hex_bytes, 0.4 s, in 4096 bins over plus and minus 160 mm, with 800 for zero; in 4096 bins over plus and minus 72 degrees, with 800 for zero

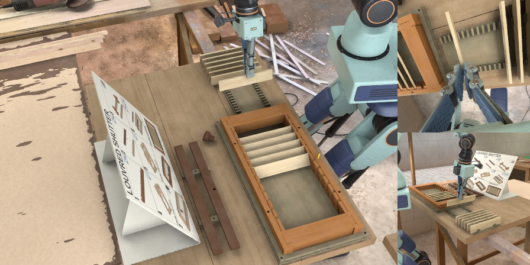R 130 949 1150, 7 98 -21, -29 22 93, 4. Camera 1056, -2 73 69, 100 2 0

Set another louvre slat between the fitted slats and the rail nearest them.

85D49B9219C780680AFFF
